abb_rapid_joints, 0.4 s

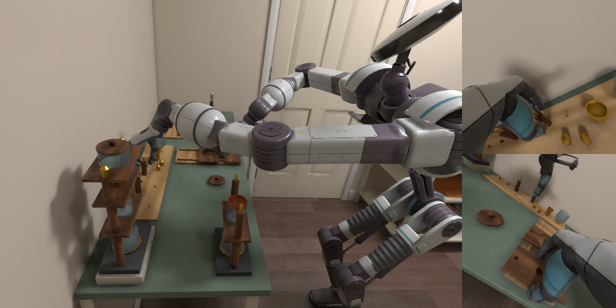R joints 95 79 -83 129 41 -58 62, 609 -343 25, 0 -1 -100, 100 2 0, 69, tips 21 13 153, 34 102 154, 9 102 155. L joints 111 -5 -84 43 46 -68 62, 991 -168 66, 0 1 -100, -99 -14 0, 26, tips 21 -35 153, 34 -82 154, 9 -80 155. Torso joints 383. Base. Camera 745 845 679, -10 -87 -49, -99 7 8
T_ROB_R: MoveAbsJ [95.3,79.3,-83.3,128.9,41.2,-58.1,62.3], vmax, fine, tool0;
T_ROB_R: g_MoveTo 69.0;
T_ROB_R: Set_thumb [21.4,12.7,153.4];
T_ROB_R: Set_index [33.5,101.9,154.4];
T_ROB_R: Set_middle [8.7,102.4,154.6];
T_ROB_L: MoveAbsJ [111.1,-4.8,-84.0,43.0,45.6,-68.1,62.4], vmax, fine, tool0;
T_ROB_L: g_MoveTo 26.0;
T_ROB_L: Set_thumb [21.3,-34.7,153.1];
T_ROB_L: Set_index [33.6,-81.7,154.4];
T_ROB_L: Set_middle [9.3,-80.4,154.9];
Set_torso [382.5];
Set_base [0.0,0.0,0.0];

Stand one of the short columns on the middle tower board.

T_ROB_R: g_MoveTo 52.3;
T_ROB_R: Set_thumb [22.2,26.1,152.1];
T_ROB_R: Set_index [33.3,94.0,153.5];
T_ROB_R: Set_middle [8.7,95.5,153.3];
T_ROB_L: MoveAbsJ [111.0,-4.7,-84.0,43.0,45.5,-67.9,62.4], vmax, fine, tool0;
T_ROB_L: g_MoveTo 13.2;
T_ROB_L: Set_thumb [21.4,-41.1,153.1];
T_ROB_L: Set_index [33.6,-75.4,154.4];
T_ROB_L: Set_middle [9.3,-73.4,154.2];
Set_base [0.1,0.0,0.0];
